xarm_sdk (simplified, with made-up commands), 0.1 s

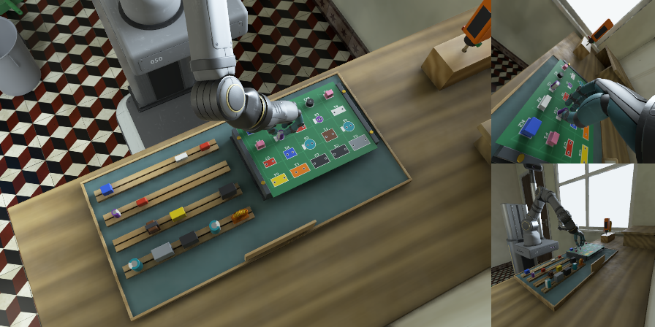R 478 102 75, 1 4 -100, 17 98 4, 9, tips 14 29 104, 21 52 105, 5 50 104. Base. Camera 778 -122 796, -34 17 -92, 44 90 1
arm.set_servo_cartesian([477.6, 102.4, 75.3, 177.5, 0.1, 169.9])
arm.set_gripper_position(97)
arm.move_thumb(13.7, 29.1, 103.8)
arm.move_index(20.6, 51.8, 104.7)
arm.move_middle(4.8, 50.2, 104.1)
base.move(0.0, 0.0, 0.0)

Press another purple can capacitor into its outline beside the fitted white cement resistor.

arm.set_servo_cartesian([470.0, 82.6, 112.3, 178.1, -0.1, 150.6])
arm.set_gripper_position(149)
arm.move_thumb(13.7, 25.6, 103.8)
arm.move_index(20.6, 53.2, 104.7)
arm.move_middle(4.8, 53.1, 104.2)
base.move(0.0, -0.1, 0.0)
